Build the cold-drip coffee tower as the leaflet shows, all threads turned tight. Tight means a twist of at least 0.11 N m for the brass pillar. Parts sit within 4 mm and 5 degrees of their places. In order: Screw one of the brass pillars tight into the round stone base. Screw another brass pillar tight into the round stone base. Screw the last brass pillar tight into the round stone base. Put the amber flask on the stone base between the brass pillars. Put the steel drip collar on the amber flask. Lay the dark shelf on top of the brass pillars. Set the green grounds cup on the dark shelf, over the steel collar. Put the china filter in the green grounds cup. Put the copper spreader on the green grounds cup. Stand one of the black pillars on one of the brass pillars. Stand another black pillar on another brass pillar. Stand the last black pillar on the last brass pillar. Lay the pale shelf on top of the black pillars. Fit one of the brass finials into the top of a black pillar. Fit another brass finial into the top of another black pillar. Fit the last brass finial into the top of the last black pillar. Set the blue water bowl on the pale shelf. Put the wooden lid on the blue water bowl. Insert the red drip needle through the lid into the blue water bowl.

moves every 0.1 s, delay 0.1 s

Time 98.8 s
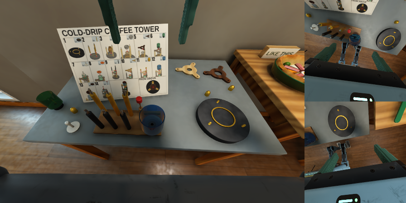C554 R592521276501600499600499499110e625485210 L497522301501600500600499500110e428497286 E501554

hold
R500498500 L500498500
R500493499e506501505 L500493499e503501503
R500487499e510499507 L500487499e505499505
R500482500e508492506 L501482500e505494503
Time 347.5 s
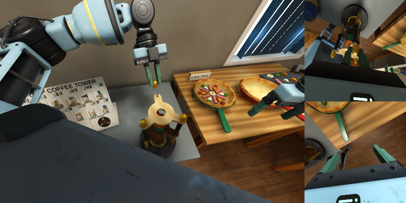C552 R603582297500600499599500489104e633531227 L503563320521586453592499539022e419528323 E520552

L505503482
L503510492
L501508498
L500507500
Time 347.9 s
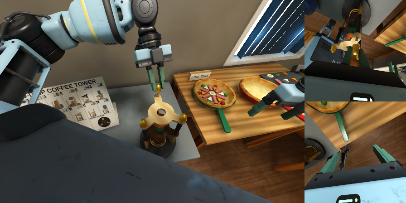C552 R603582297500600499599500489104e633531227 L504565315521585452592499539022e419529323 E520552

L500506500
L500503500
hold
hold
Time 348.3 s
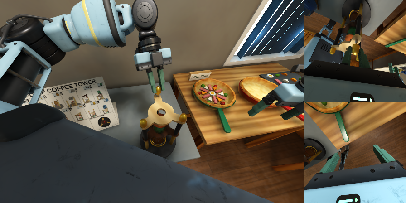C552 R603582297500600499599500489104e633531227 L504566315521585452592499539022e419530323 E520552

L500502501
L499503501
L499504500
L500504500
L500505500
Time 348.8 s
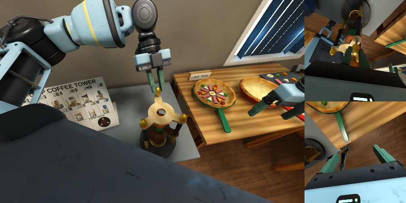C552 R603582297500600499599500489104e633531227 L504568315521585452592499539022e418531323 E520552

L500505500
L500506500
L500507500
L500507500
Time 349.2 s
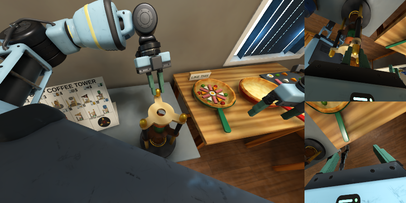C552 R603582297500600499599500489104e633531227 L504570315521585452592499539022e418532323 E520552

L500506500
L500504500
hold
L500501500
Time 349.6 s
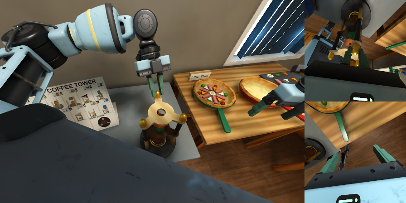C552 R603582297500600499599500489104e633531227 L504572315521585452592499539022e418533324 E520552

hold
L500501500500500500511
hold
hold
hold
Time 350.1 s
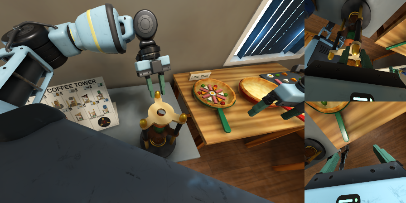C552 R603582297500600499599500489104e633531227 L504573315521585452592499539033e418533324 E520552

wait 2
L500486500
L498474501
L489473503503500502500
L477481507507500503500e484482493
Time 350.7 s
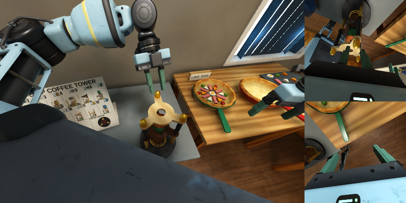C552 R603582297500600499599500489104e633531227 L502564315520586454592500539033e417530323 E520552

L461499513512500505500
L448518517516500507500
L443526518517500507500
L442526519517500507500
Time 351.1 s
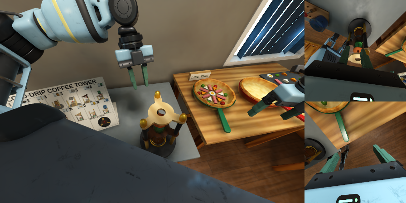C552 R603582297500600499599500489104e633531227 L482569322512596474592499539033e402528317 E520552

L443525519517500507500e458507478
L447524517516500507500e462507477
L458518514513501506500e472507481
L471513510509501504500
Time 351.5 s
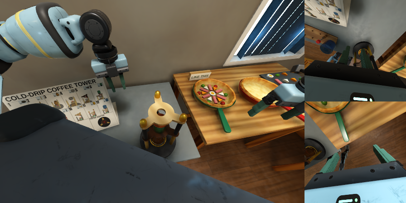C552 R603582297500600499599500489104e633531227 L459579329502600496592499538033e385532308 E520552

L485507505504500502500
hold
hold
hold
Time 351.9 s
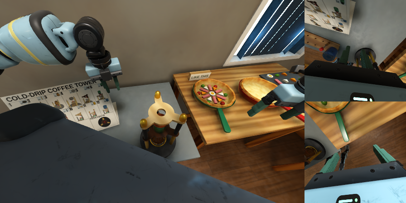C552 R603582298500600499599500489104e633531227 L455581330500600500592500538033e382533306 E520552

hold
B498502499
B495507496
L499500500 B491512493
B488516491
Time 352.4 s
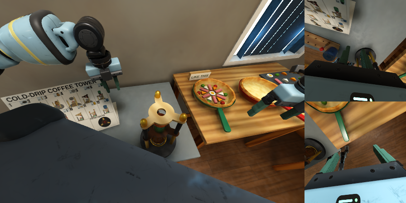C552 R603583298500600499599500489104e631531226 L455581330500600500592500538033e381533306 E520552

B485520489
B482524487
B480528484
B478531482
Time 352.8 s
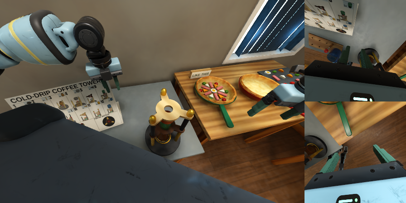C552 R603583298500600499599500489104e633531227 L455581331500600500592500538033e382533306 E520552

B476533481
B474535481
B473536480
B473537479
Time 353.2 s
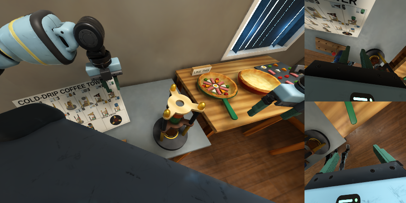C552 R603582298500600499599500489104e631531225 L455581331500600500592500538033e381533306 E520552

B473538479
B473538479
B474536479
B475534480
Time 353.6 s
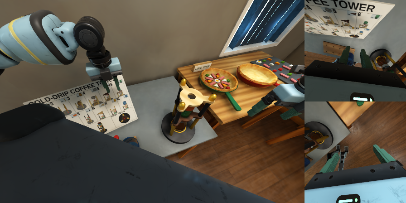C552 R603582298500600499599500489104e633531227 L455581331500600500592500538033e383533306 E520552

B476532482
B478529484
B480526485
B483523487
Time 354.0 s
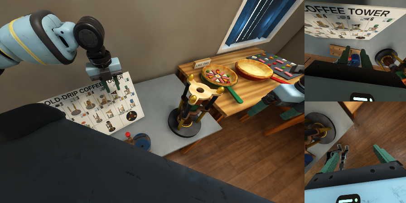C552 R604582298500600499599499489104e634531227 L455581331500600500592500538033e383533306 E520552

B486519489
B490514492
B493510494
B496505497
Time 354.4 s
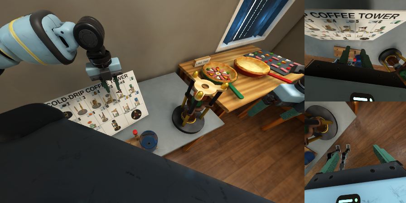C552 R604582298500600499599499489104e633531227 L455581331501600500592500538033e383533306 E520552

hold
hold
hold
hold
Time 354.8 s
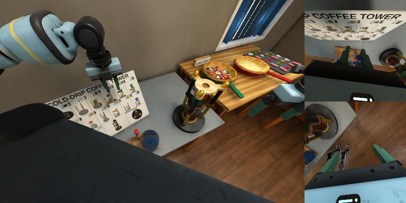C552 R603582298500600499599500489104e633531227 L455581331500600500592500538033e382533306 E520552

hold
hold
hold
hold
R487504499500499500506
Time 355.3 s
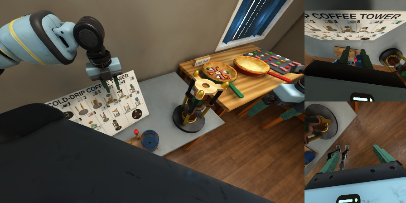C552 R603582298500600499599500489104e633531227 L455581331500600500592500538033e382533306 E520552

R472507498500497500500
R457511497500495500500
R447514497500494500500
R442516496500494500500e487501529
